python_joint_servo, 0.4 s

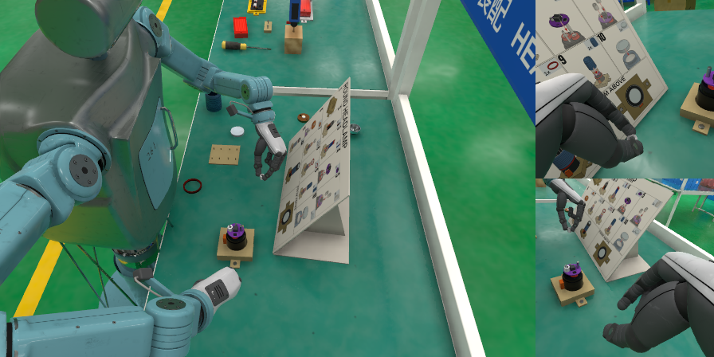R joints 36 110 -53 129 143 -36 -37, 301 -308 183, -27 39 -88, 83 56 0, 12, tips 16 28 124, 15 66 125, 6 43 74. L joints 26 36 -34 124 57 -69 26, 380 67 97, -27 -39 -88, -82 57 0, 1, tips 15 -35 124, 16 -56 125, 7 -45 63. Torso joints 303. Base. Camera 414 -670 904, -2 67 -75, 100 4 1
right.servo_j([0.623, 1.923, -0.931, 2.246, 2.500, -0.632, -0.646])
right.gripper.move(0.012)
right.move_thumb(0.016, 0.028, 0.124)
right.move_index(0.015, 0.066, 0.125)
right.move_middle(0.006, 0.043, 0.074)
left.servo_j([0.461, 0.629, -0.600, 2.171, 0.993, -1.212, 0.451])
left.gripper.move(0.001)
left.move_thumb(0.015, -0.035, 0.124)
left.move_index(0.016, -0.056, 0.125)
left.move_middle(0.007, -0.045, 0.063)
torso.move(0.303)
base.move(0.000, 0.000, 0.000)

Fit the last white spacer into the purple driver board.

right.servo_j([0.624, 1.923, -0.933, 2.246, 2.502, -0.632, -0.648])
right.move_middle(0.007, 0.044, 0.074)
left.servo_j([0.720, 0.357, -0.817, 1.972, 1.130, -1.354, 0.257])
left.gripper.move(0.000)
left.move_thumb(0.016, -0.042, 0.122)
left.move_index(0.017, -0.049, 0.123)
